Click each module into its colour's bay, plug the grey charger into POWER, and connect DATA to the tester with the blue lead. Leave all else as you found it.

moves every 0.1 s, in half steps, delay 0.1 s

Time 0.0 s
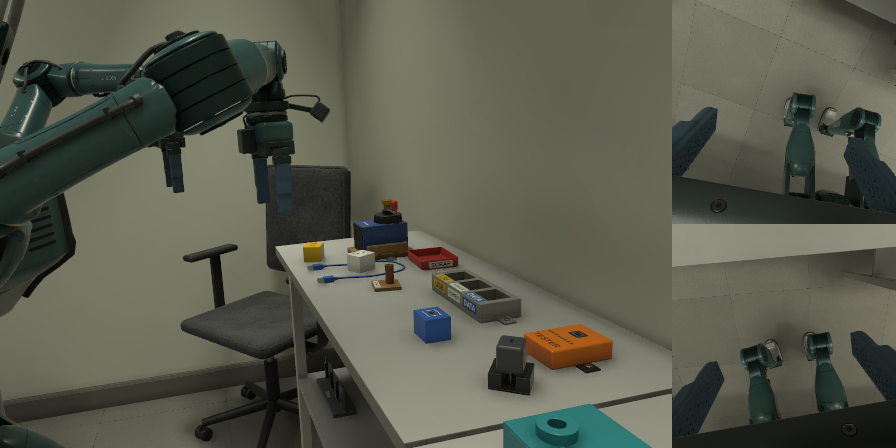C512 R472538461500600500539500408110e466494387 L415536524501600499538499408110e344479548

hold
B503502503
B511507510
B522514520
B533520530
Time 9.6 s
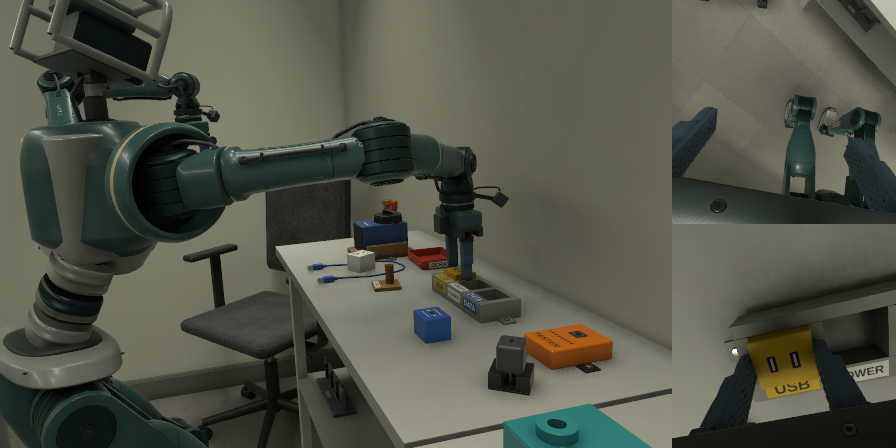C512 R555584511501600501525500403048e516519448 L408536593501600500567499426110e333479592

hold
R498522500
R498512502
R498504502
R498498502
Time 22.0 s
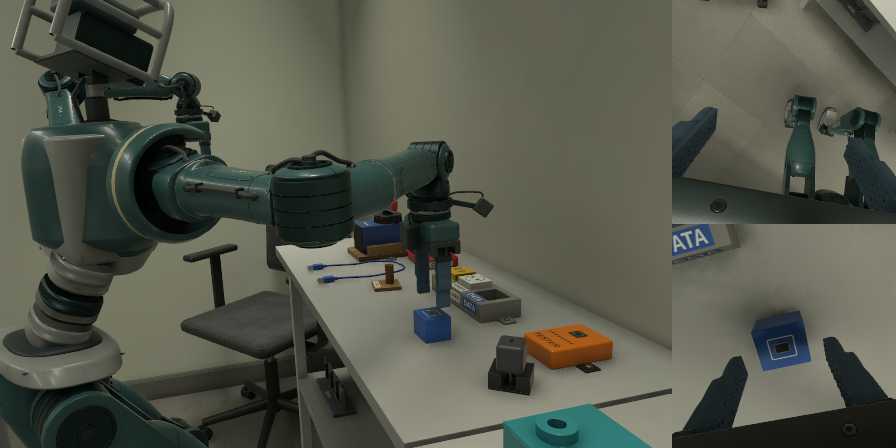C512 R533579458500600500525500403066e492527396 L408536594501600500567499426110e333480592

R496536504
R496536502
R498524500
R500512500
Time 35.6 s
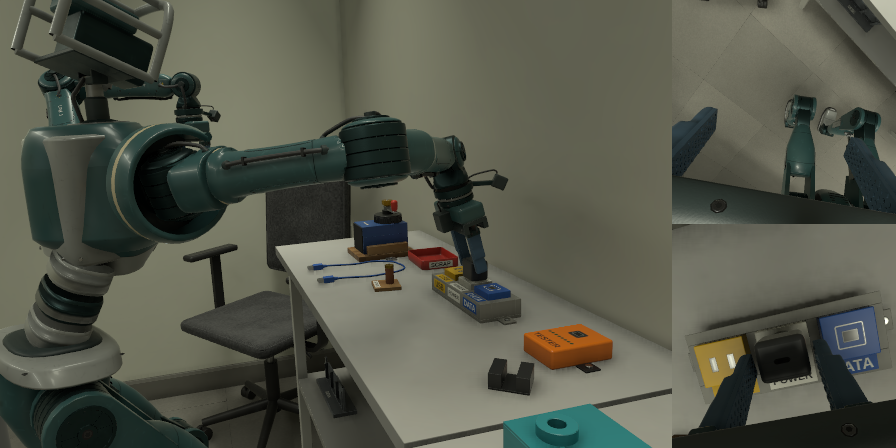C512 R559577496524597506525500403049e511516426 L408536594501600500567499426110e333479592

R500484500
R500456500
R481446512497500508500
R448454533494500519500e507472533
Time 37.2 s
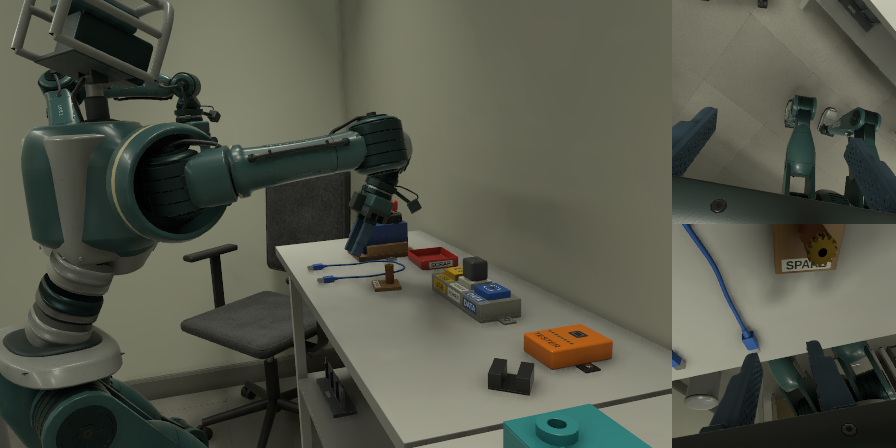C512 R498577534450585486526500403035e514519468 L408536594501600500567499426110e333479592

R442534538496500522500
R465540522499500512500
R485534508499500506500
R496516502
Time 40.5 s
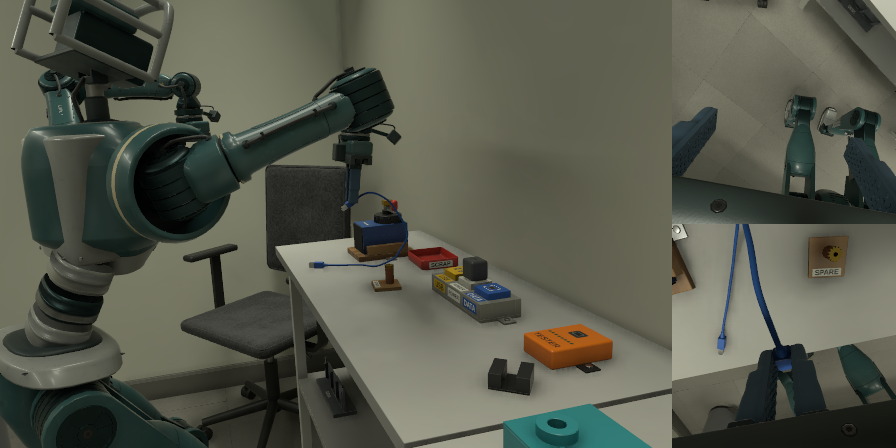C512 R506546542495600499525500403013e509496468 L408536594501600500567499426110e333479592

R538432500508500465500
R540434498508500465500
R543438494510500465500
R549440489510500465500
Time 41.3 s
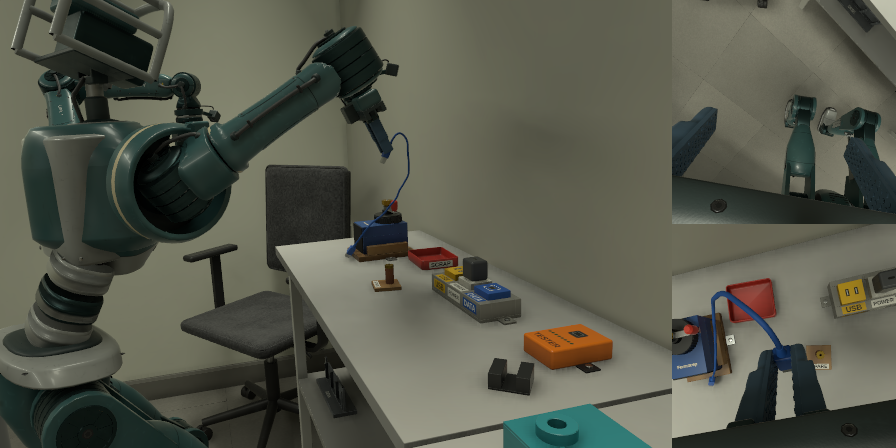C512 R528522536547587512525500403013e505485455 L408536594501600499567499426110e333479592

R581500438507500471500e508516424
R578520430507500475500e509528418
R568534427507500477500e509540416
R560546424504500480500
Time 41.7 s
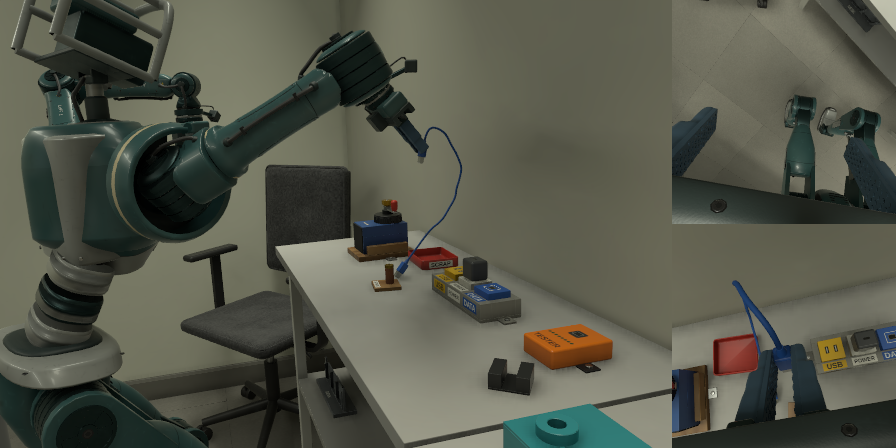C512 R542525524562577516525500403013e506489443 L408536594501600500567499426110e333479592

R550554423504500484500
R542562424503500486500
R534568425501502490500
R530572427501502492500
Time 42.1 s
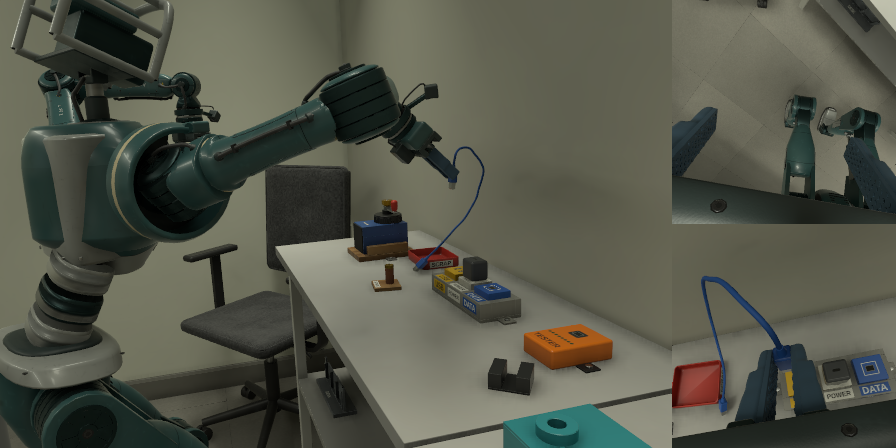C512 R553537508571568519526500403013e507501425 L408536594501600499567499426110e333479592

R526574428501500492500
R524576428501500494500
R524576428503500494500
R521574436503500494500
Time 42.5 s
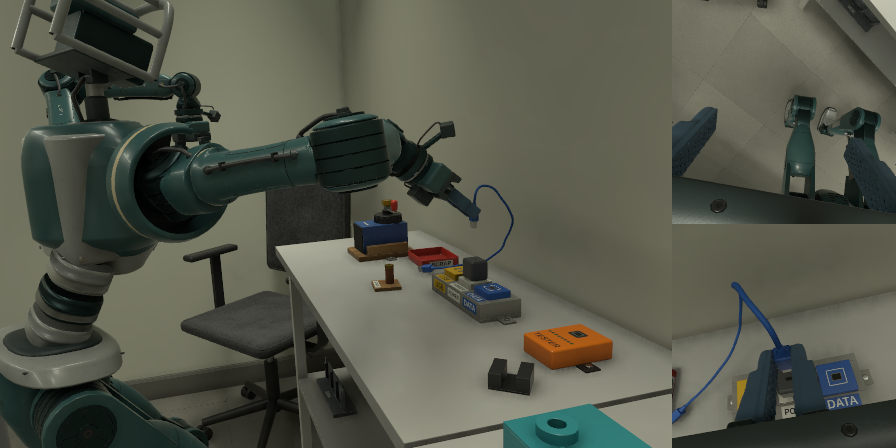C512 R560555490574564519525500403013e501518407 L408536594501600499567499426110e333479592

R518572446501500494500
R512564463
R506556479
R503538492
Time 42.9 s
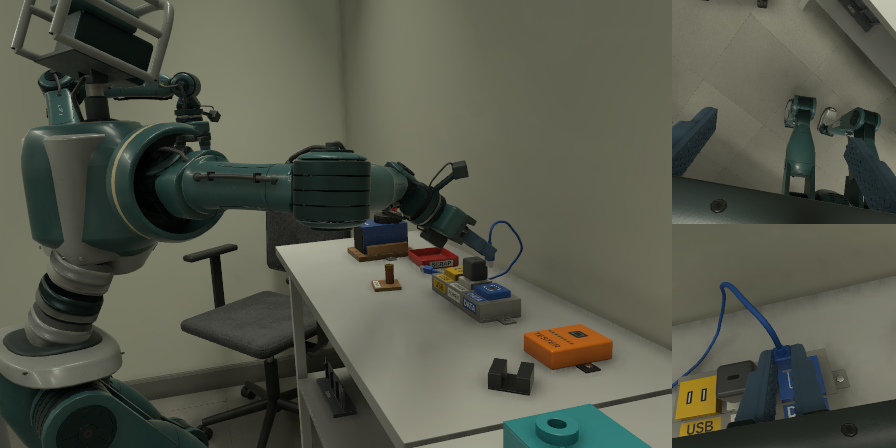C512 R563570482576562520525500403013e497525401 L408536594501600500567499426110e333479592

R500518498
R500504500
hold
hold
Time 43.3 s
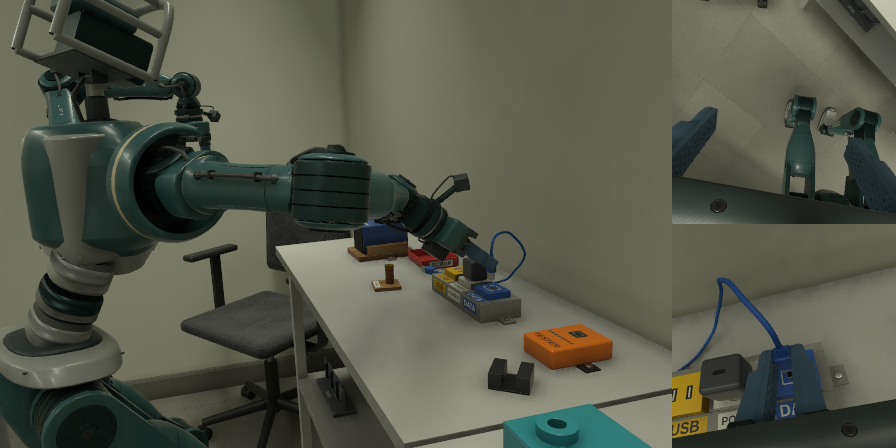C512 R563572481576562520525500403013e497525401 L408536594501600500567499426110e333479592

R500506498500500504500
R500510498499500510500
R500512498497502510500
R500512498497502506500
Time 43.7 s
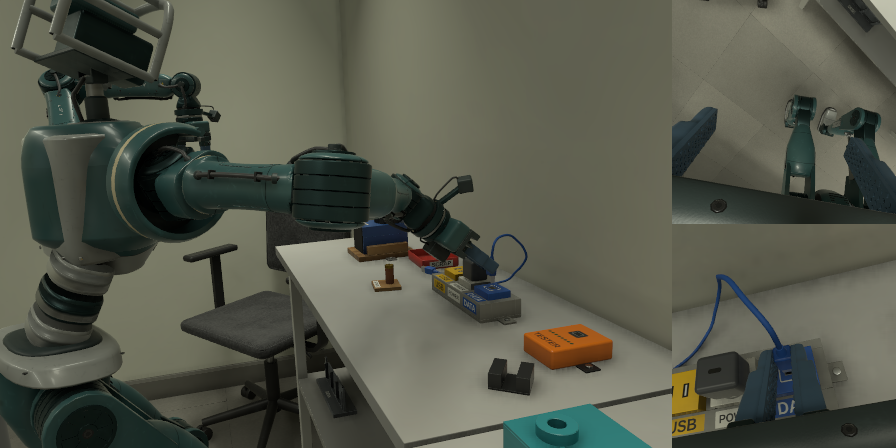C512 R563574481573566518524500403013e497524401 L408536594501600500567499426110e333479592

R500516498
R500516500
R500516502
R498516500
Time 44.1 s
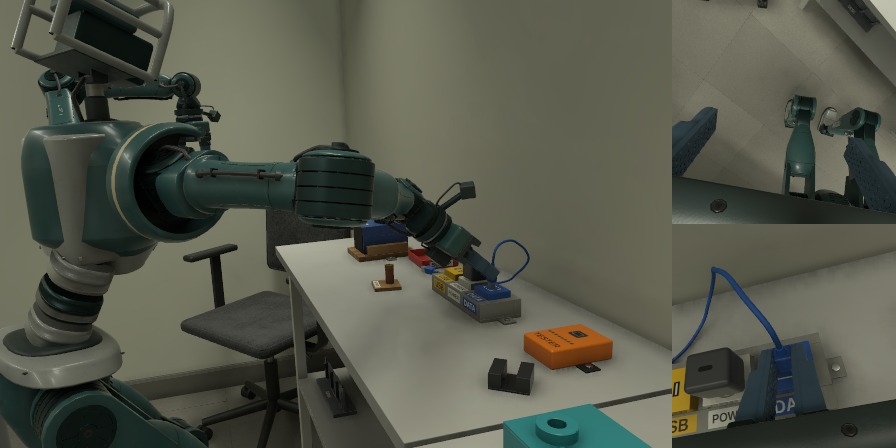C512 R563577481573566518524500403013e498524402 L408536594501600500567499426110e333479592

R496522498500500504500
R496528496499500506500
R494532495497500510500
R493538493
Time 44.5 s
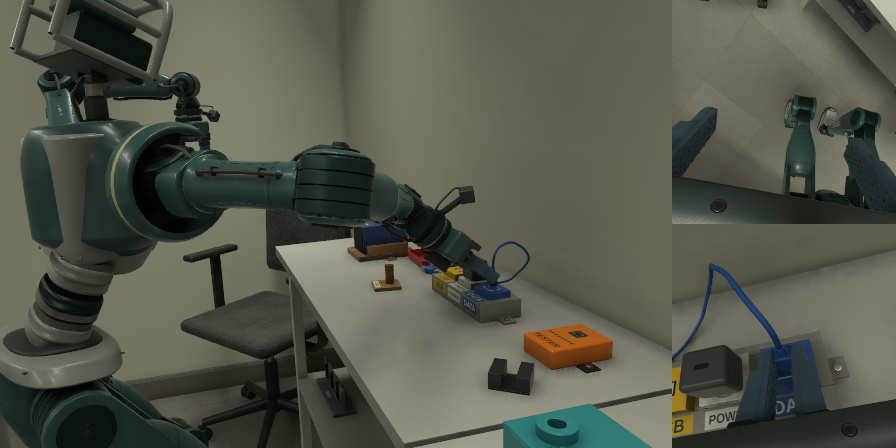C512 R563578481573566518524500403013e498524402 L408536594501600500567499426110e333479592

hold
R493530493
R493530493497500512500
hold
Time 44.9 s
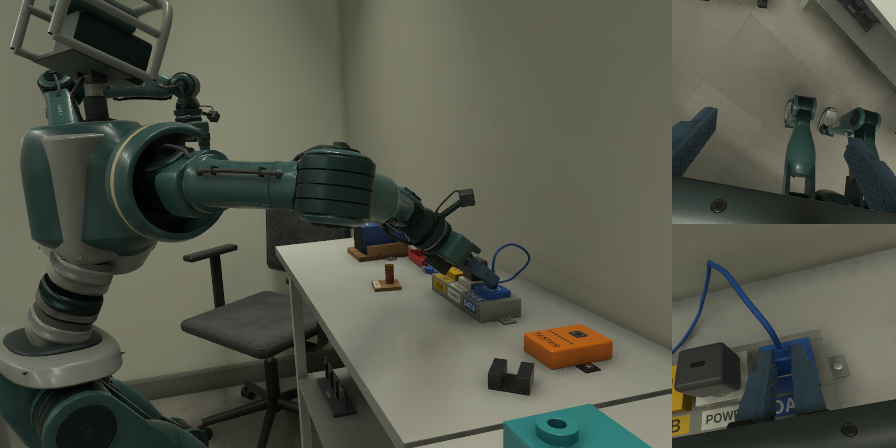C512 R563579481573566519525500403013e498524402 L408536594501600500567499426110e333479592

hold
R494522495497500510500
R494514495497500508500
R496506498497500506500
R498498500498500504500
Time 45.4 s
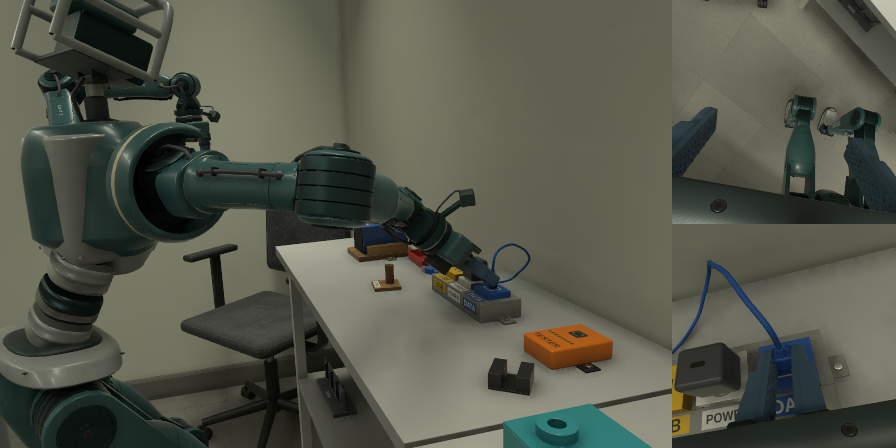C512 R563579481573566519525500403013e498525402 L408536594501600499567499426110e333479592

hold
R498496500500500502500
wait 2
R500500500500500500500
hold
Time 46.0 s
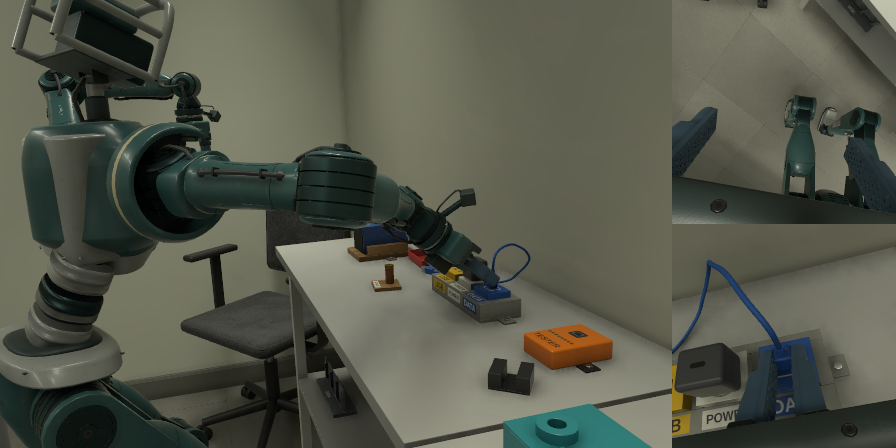C512 R563579481573566519524500403013e498525402 L408536594501600500567499426110e333479592

hold
hold
R500500500500500500517
hold
hold
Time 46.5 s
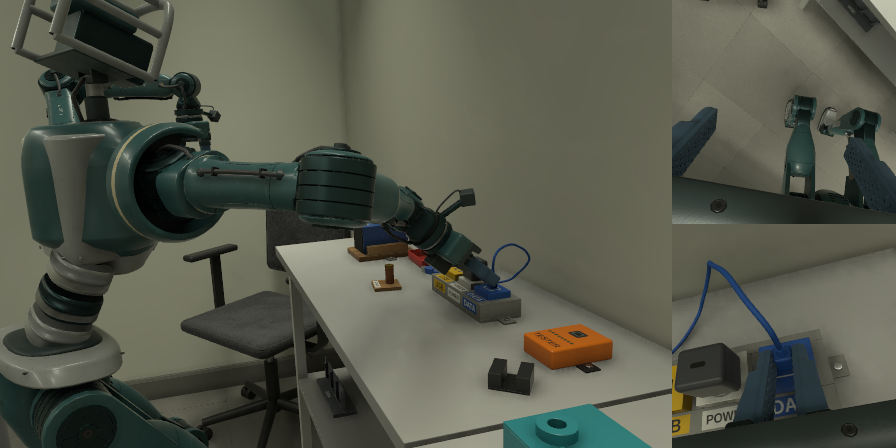C512 R563579481573566519524500403019e498525402 L408536594501600500567499426110e333479592

hold
R492494497500500502500
R473474493
R461452490500502502500
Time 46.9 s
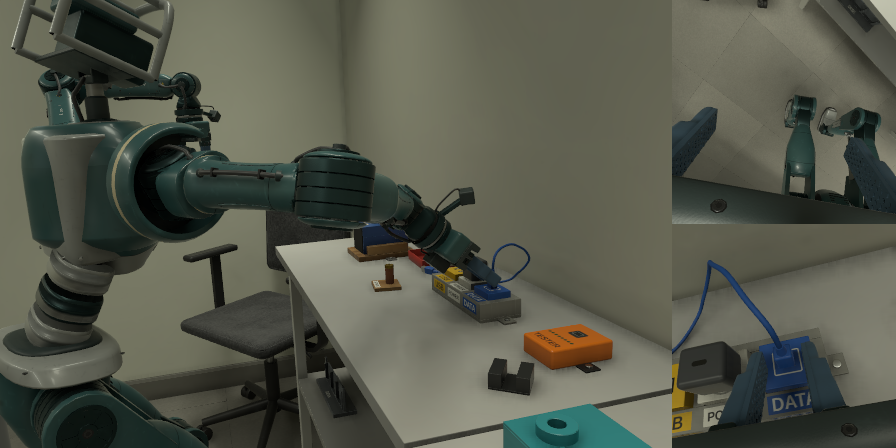C512 R562578481572566518524500403030e498525402 L408536594501600500567499426110e333479592

R466430494500504504500
R479430506497508510500
R490458523496514518500
R495486532495520526500
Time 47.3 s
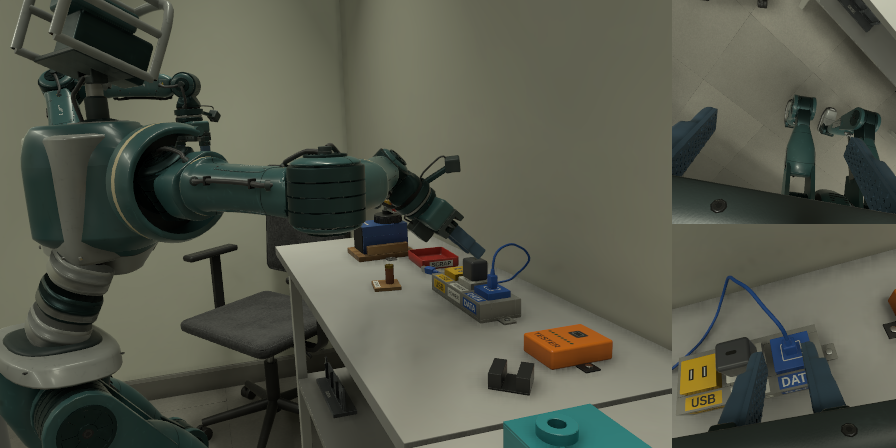C512 R555564481568572513519500402030e498523402 L408536593501600500567499426110e333479592

R494500536497522530500
R494506536497520530500
R492510535499520528500
R492510535499520528500
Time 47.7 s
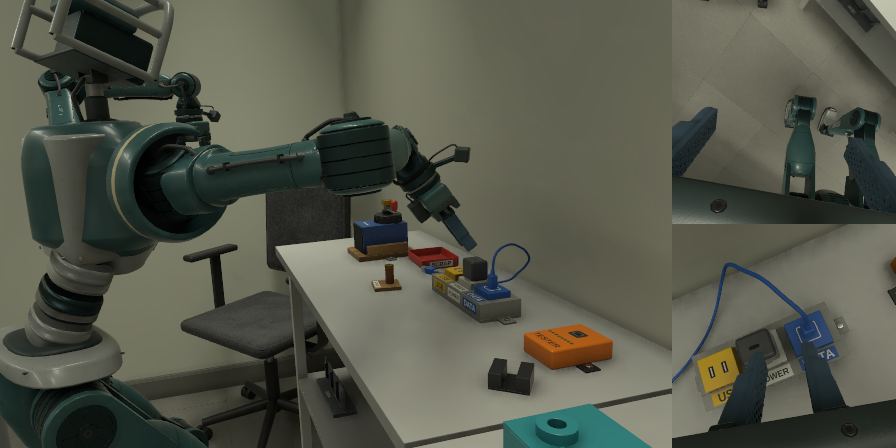C512 R554565489552585502503500400030e506515415 L408536594501600500567499426110e333479592

R492510535501522530500
R492510537503522528500
R492510537503522528500
R492510539503522526500
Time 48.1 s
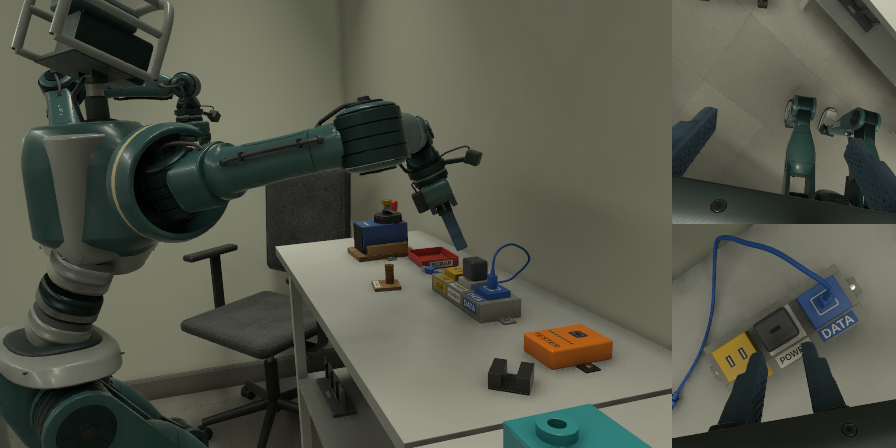C512 R552567497531595496486500401030e511511428 L408536594501600500567499426110e333479592

R494510542505522527500
R493510544507524527497
R491508545509524525500
R491508547510524523500
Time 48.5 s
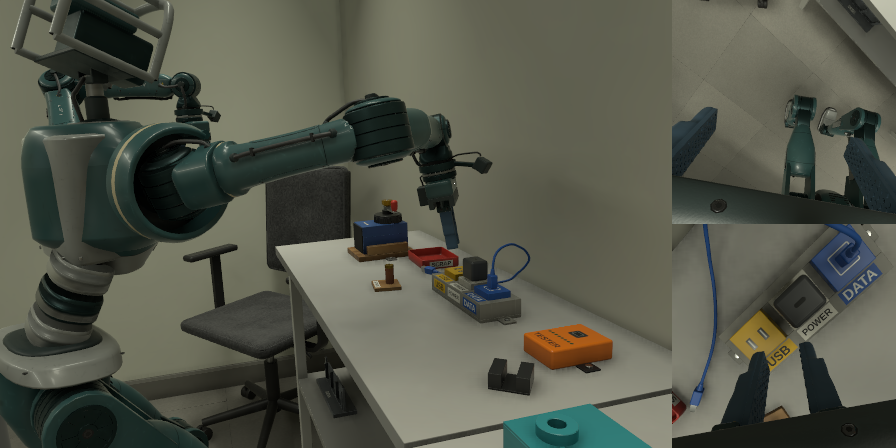C512 R550568507511599497469500405027e514511440 L408536594501600500567499426110e333479592

R493510548510524523500
R493508548510526523500
R493508546512524523500
R493508548514524522500
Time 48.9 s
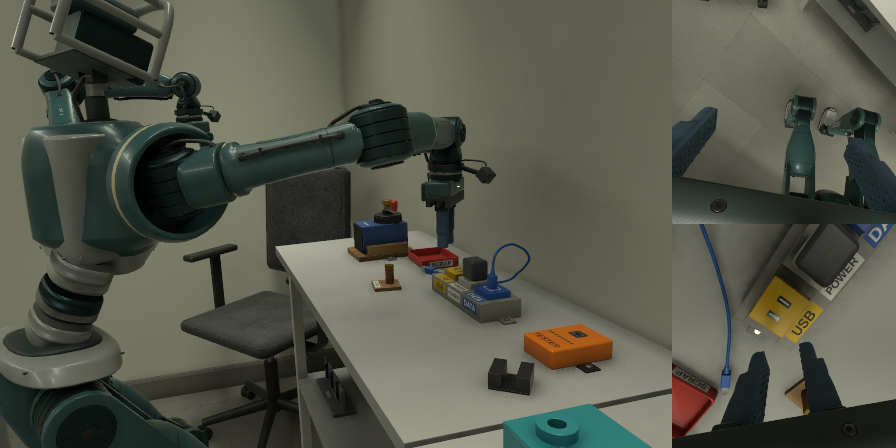C512 R548570517493600504452500412027e515513450 L408536594501600500567499426110e333479592

R495508548516524522500
R495506546516524522500
R495504546518522522500
R495506546518522522500
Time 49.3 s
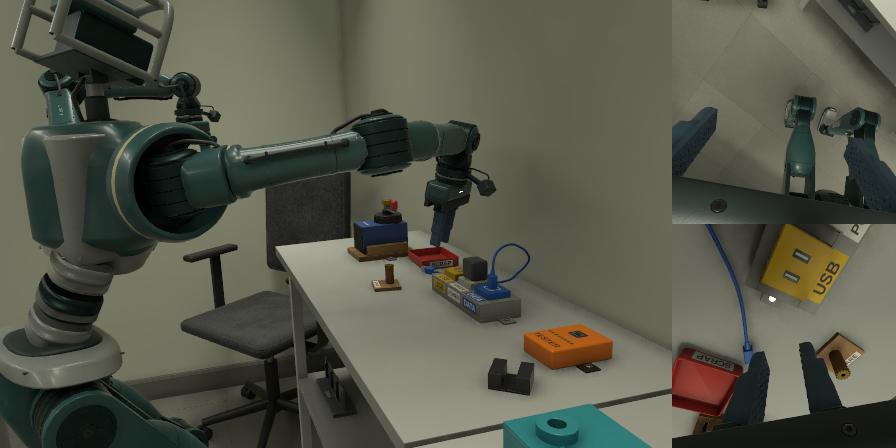C512 R547571527478596518437500422027e516517457 L408536594501600500567499426110e333479592

R493506546520522520500
R495508544520522520500
R497512544522520518500
R497520544522520518500
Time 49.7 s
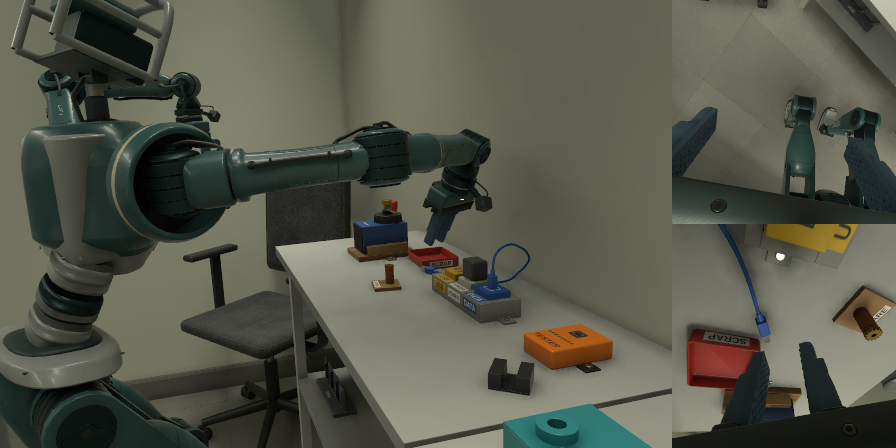C512 R546573537468587536425500433027e516522460 L408536594501600500567499426110e333479592

R498534542520520516500
R498544534517516512500
R498548520510510505500
R499542508504504502500
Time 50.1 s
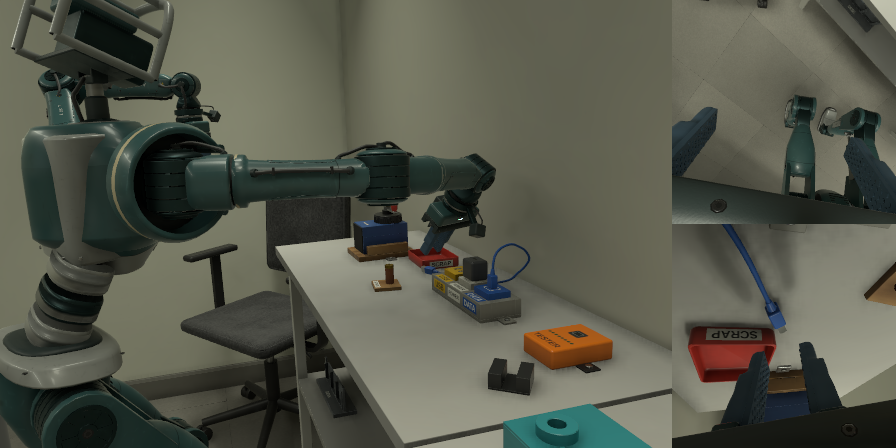C512 R546581545465579550418500443027e515530461 L408536594501600500567499426110e333479592

hold
R500506500
R500500498
hold
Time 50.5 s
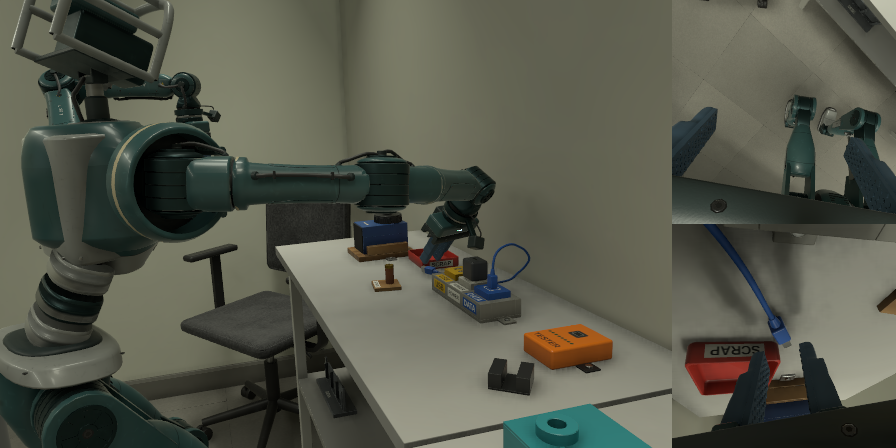C512 R546584545465579550418500443027e515532462 L408536594501600500567499426110e333479592

R500502498502498500500
R498508498510492505500
R498514496513488509500
R498522498513490511500
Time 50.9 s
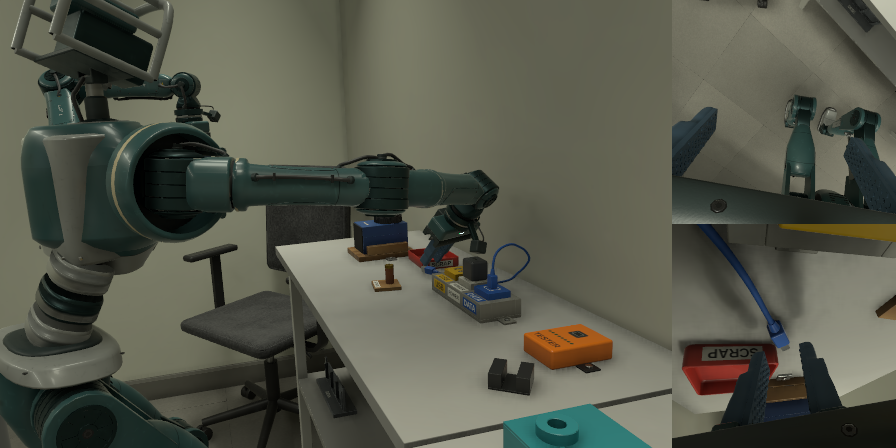C512 R546586544459575553421500439027e515534463 L408536594501600500567499426110e333479592

R498526498509492509500
R498528500
R500524500
hold
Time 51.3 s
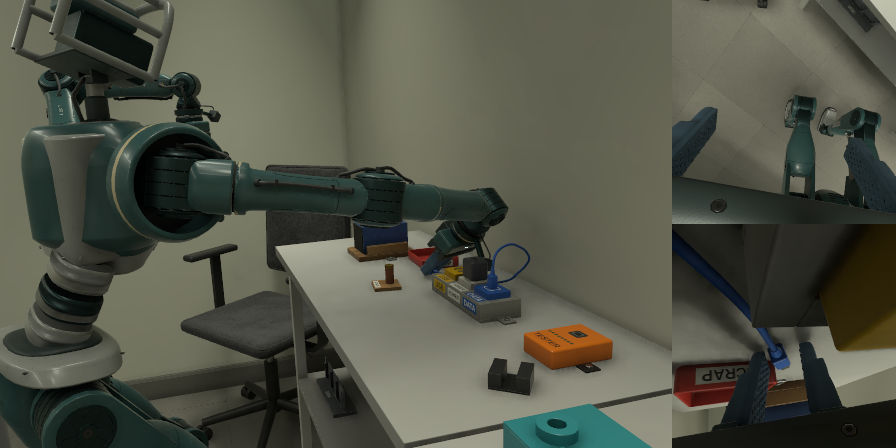C512 R545591544454570554423500436027e513539467 L408536594501600500567499426110e333479592

hold
hold
R500506500498500500473
hold
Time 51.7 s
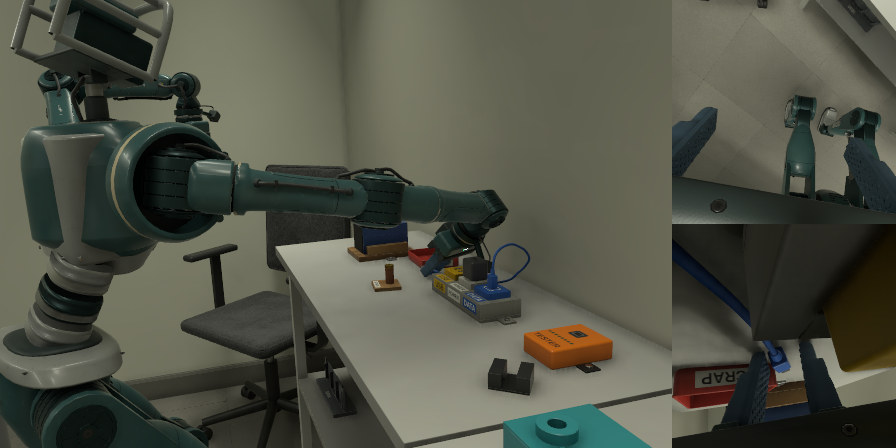C512 R545591544455570555423500436022e513539467 L408536594501600500567499426110e333479592

hold
R498506498
hold
hold
R498496498
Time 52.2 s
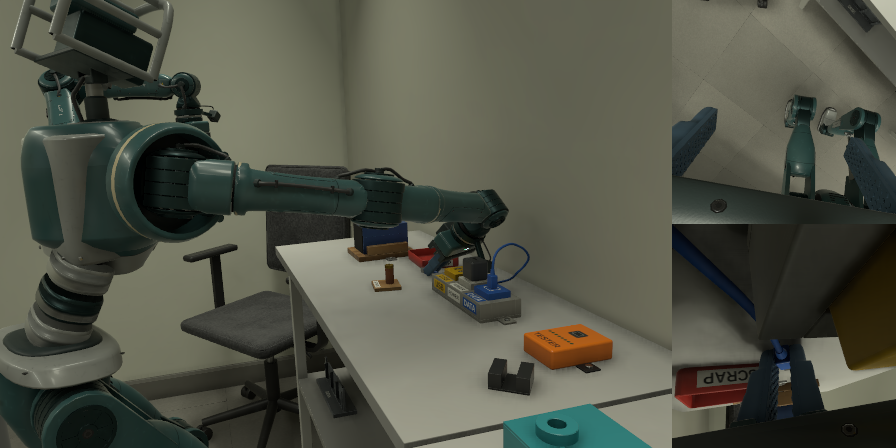C512 R546591544455570555423500436011e513539467 L408536594501600500567499426110e333479592

R498468500
R500430498
R501404492498502498500
R500398480494502495500e510436459
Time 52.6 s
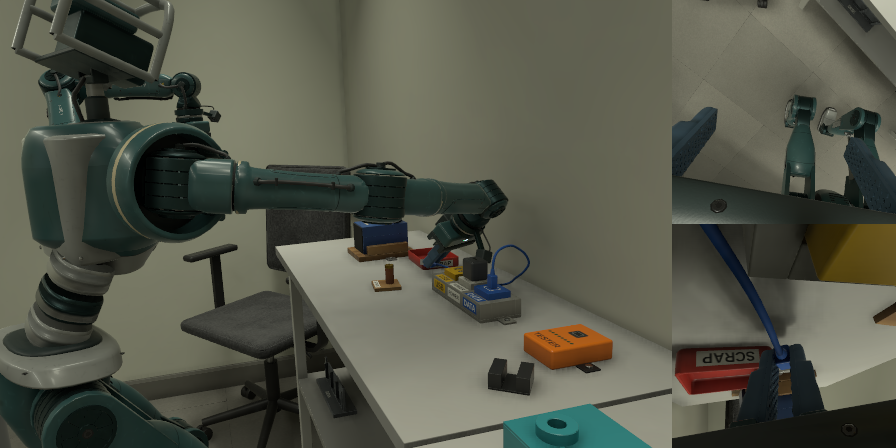C512 R545581544455571554423500436011e515532463 L408536594501600500567499426110e333479592

R500404460487504491500e506432444
R498422439481506486500
R496452421476508481500
R497476411472510479500
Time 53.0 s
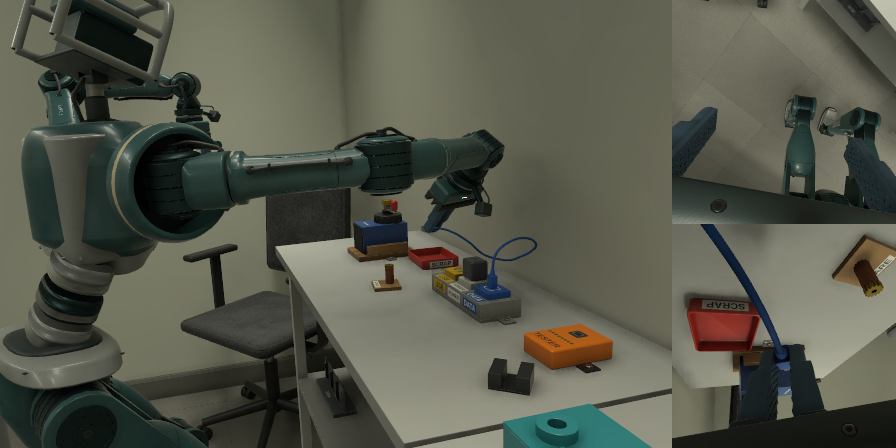C512 R545564535462578549421500438011e516522453 L408536594501600500567499426110e333479592

R498486405470510479500
R496490405470510481500
R496490405470510481500
R496490403468510481500
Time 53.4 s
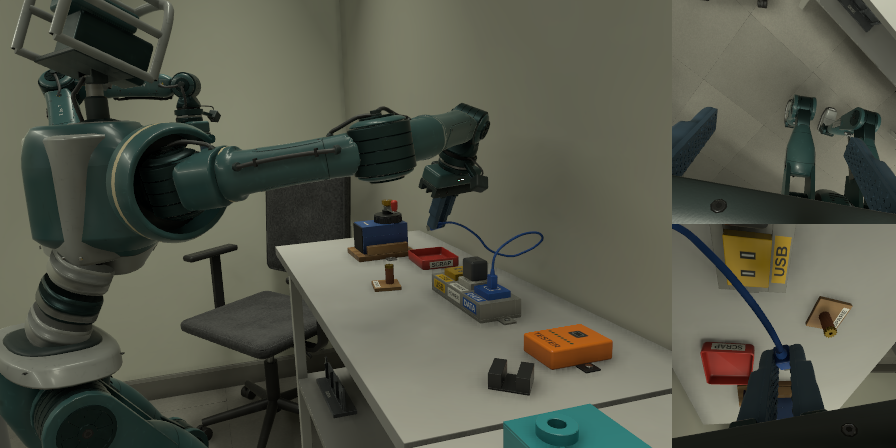C512 R544560513481593530416500446011e513515432 L408536594501600500567499426110e333479592

R496488403468510482500
R498488403468510482500
R504490404467510484500
R512494407465510484500
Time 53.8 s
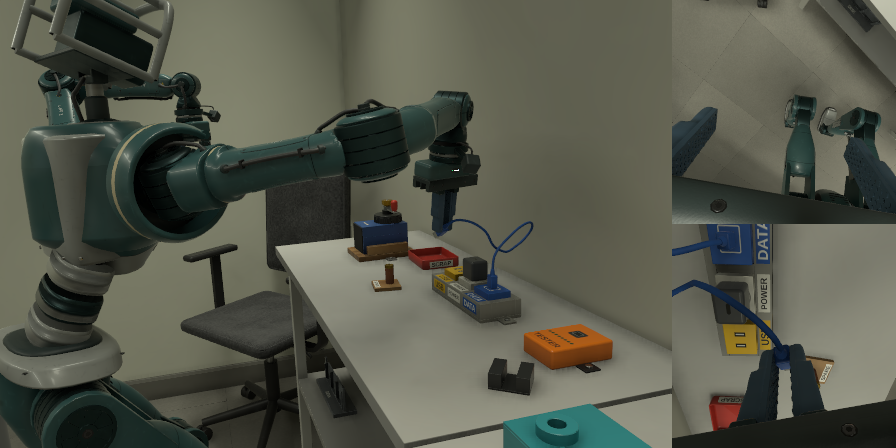C512 R544558492496600508412501452011e509514421 L408536594501600500567499426110e333479592

R522498410465510484500
R531502413465510484500e492494485
R541504416465510486500
R551506417465510486500
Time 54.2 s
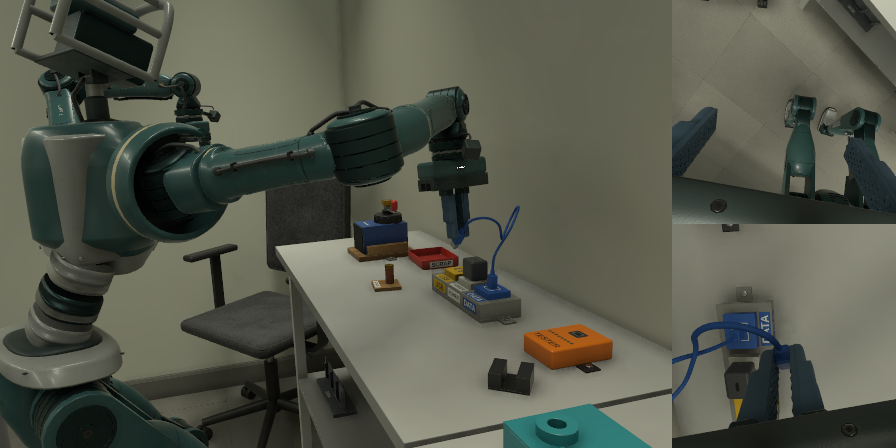C512 R550558472508598483409500459011e507513418 L408536594501600500567499426110e333479592

R561512420465510486500
R569514423465510486500
R572516423465510486500
R574516425465508488500
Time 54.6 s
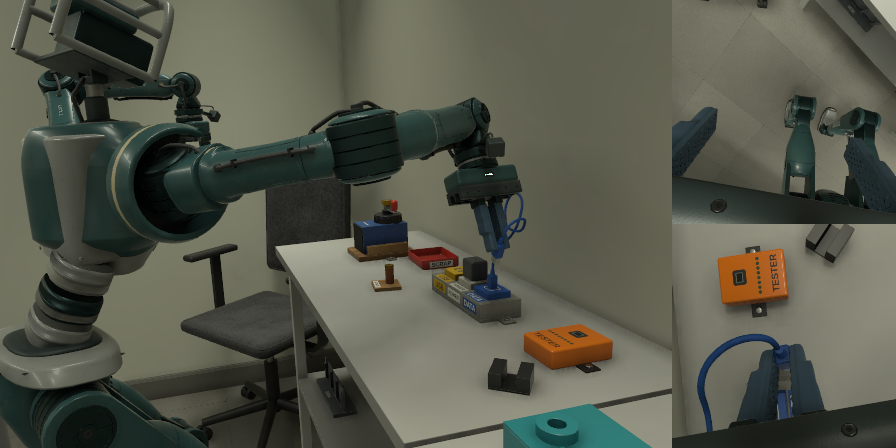C512 R563560455514589458406500467011e508514420 L408536594501600500567499426110e333479592

R574522427465508488500
R569530435467508488500
R554540447475506491500e518510540
R536550466483504494500
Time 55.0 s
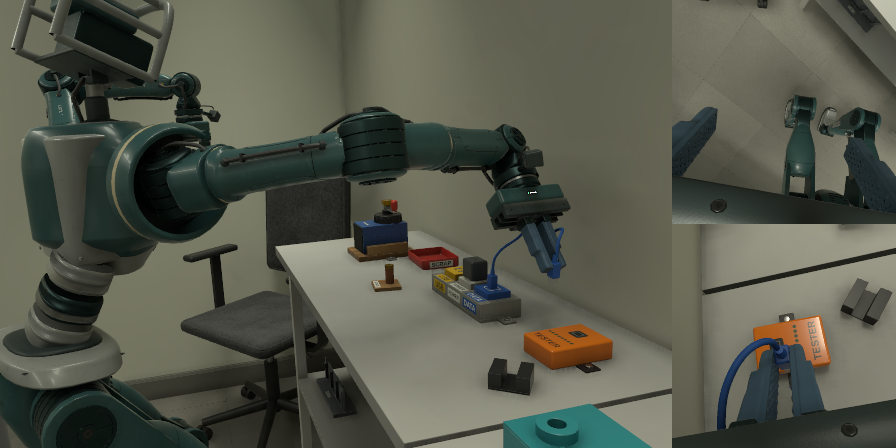C512 R578566440517575436404500474011e512516428 L408536594501600500567499426110e333479592

R520554484
R509548495496500500500
R502526500
hold
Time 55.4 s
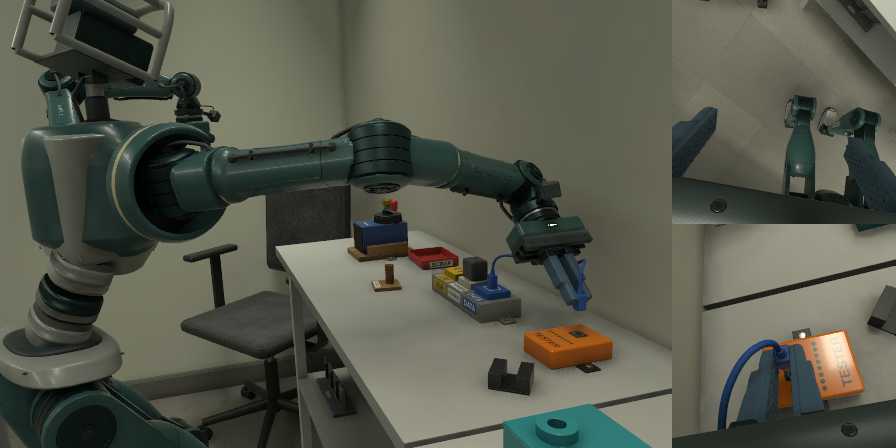C512 R582576436517570431403500475011e513519432 L408536594501600500567499426110e333479592

hold
hold
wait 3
R500500502
hold
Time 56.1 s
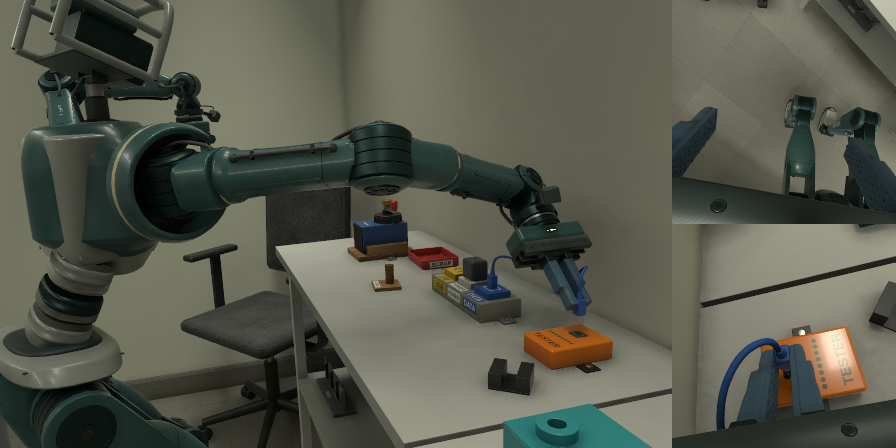C512 R582576437517571431403500475011e513519432 L408536594501600500567499426110e333479592

hold
hold
R498512500
R496522500
R498524500
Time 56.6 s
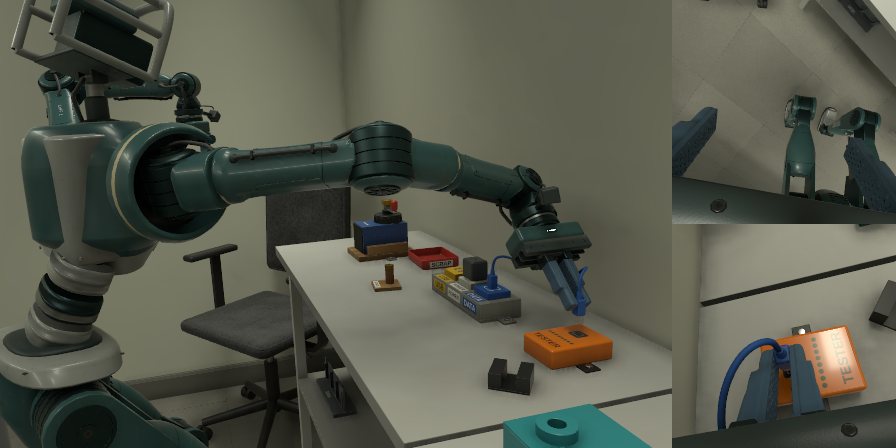C512 R582578437517571431403500475011e513520432 L408536594501600500567499426110e333479592

R500518500
R500516500
R500518500
R498526500504500500500
